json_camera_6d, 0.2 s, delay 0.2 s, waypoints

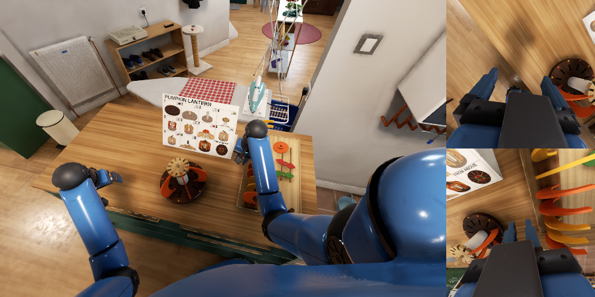R 81 52 837, -16 52 84, 92 39 -7, 22. L -450 141 710, -18 30 94, 87 -39 29, 94. Base. Camera 1740, 0 -60 -80
{"right": {"position": [0.081, 0.052, 0.837], "rotation": [0.362, -0.761, 0.538, 0.919, 0.389, -0.069], "gripper": 0.022}, "left": {"position": [-0.450, 0.141, 0.710], "rotation": [-0.453, -0.871, 0.189, 0.873, -0.390, 0.293], "gripper": 0.094}, "base": [0.000, 0.000, 0.000]}

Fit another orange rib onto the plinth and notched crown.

{"right": {"position": [0.127, 0.041, 0.843], "rotation": [0.891, -0.250, 0.379, 0.402, 0.822, -0.403], "gripper": 0.022}, "left": {"position": [-0.450, 0.141, 0.710], "rotation": [-0.453, -0.869, 0.199, 0.872, -0.387, 0.299], "gripper": 0.094}, "base": [0.000, 0.000, 0.000]}
